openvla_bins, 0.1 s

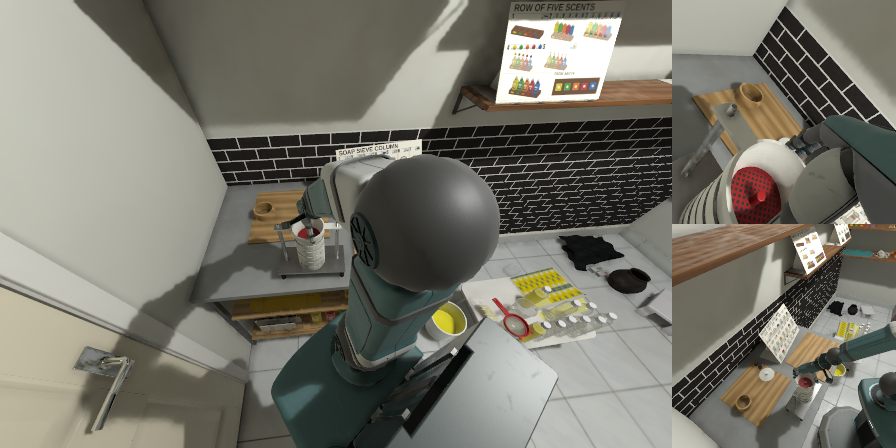R -93 7 728, -1 66 75, -34 -70 62, 96, tips 15 -14 122, 21 108 123, 4 106 125. Base. Head -39 49. Camera 1598, 0 -66 -75

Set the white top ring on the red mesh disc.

128 128 128 128 128 128 241 128 125 128 128 130 128 128 129 128 128 128 128 128 128
